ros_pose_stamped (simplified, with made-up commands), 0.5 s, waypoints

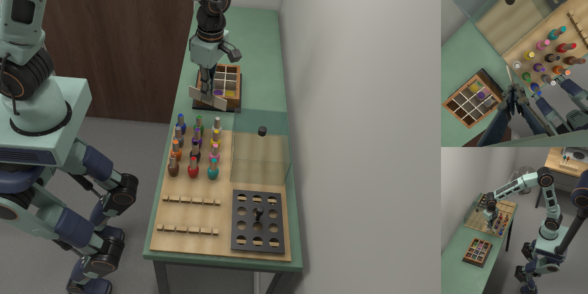R 455 117 134, 0 0 -100, -41 -91 0, 2. Camera 482 -634 779, 2 65 -76, 100 5 7
pose: {position: {x: 0.4546, y: 0.1172, z: 0.1342}, orientation: {x: 0.977, y: -0.212, z: 0.001, w: 0.001}}
gripper: {position: 0.0016}

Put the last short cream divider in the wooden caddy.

pose: {position: {x: 0.4827, y: 0.2345, z: 0.1222}, orientation: {x: 1.000, y: -0.018, z: 0.001, w: -0.002}}
gripper: {position: 0.0008}
